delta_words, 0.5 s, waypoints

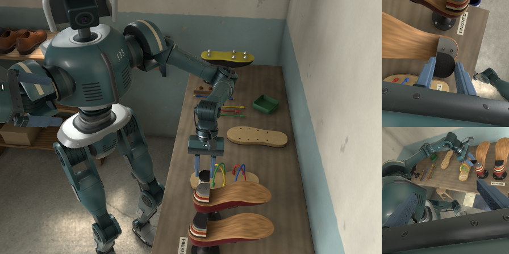R -324 465 633, 70 50 50, 38 33 -86, 110. L 45 823 729, -4 93 -37, -99 0 11, 35. Base. Camera 1809, 0 65 76, 100 0 0

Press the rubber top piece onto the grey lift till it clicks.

L left 2 down 5 near 27 tipaway 0 close 10 B500500500
